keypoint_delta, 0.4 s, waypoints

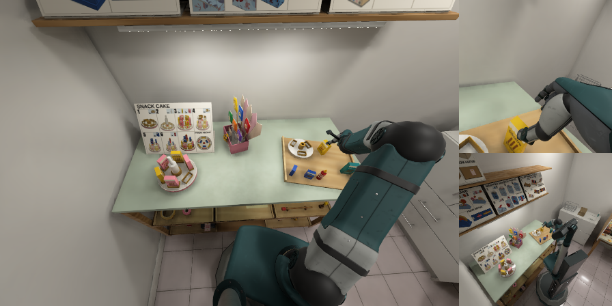R 582 639 569, -2 88 48, 83 -25 49, 45, tips 15 6 124, 15 88 125, 6 43 74. Base. Head 19 54. Camera 774, 0 80 59, 100 0 0

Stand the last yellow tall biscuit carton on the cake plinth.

R516517474465450566492477531t500499500i500500500m500500500 B500500500
